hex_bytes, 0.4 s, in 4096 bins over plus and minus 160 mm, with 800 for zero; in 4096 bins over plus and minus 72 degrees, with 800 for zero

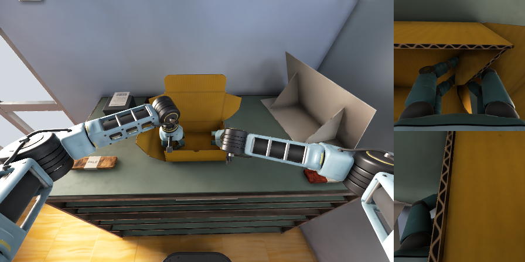R 112 516 432, 2 73 68, -100 6 -3, 24, tips 19 -19 129, 19 21 129, -19 14 130, -19 -12 130. L -94 529 405, -1 98 18, -100 -1 -3, 0, tips 18 6 131, 19 -8 131, -19 -7 131, -19 8 131. Base. Head 0 48. Camera 1364, 0 74 67, 100 0 0

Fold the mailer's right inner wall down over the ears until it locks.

80980A80881D7FC7E1D4D800800800800800800800800800800800800800800800800800800FFF800800800800800800800800800800800800800800800800800
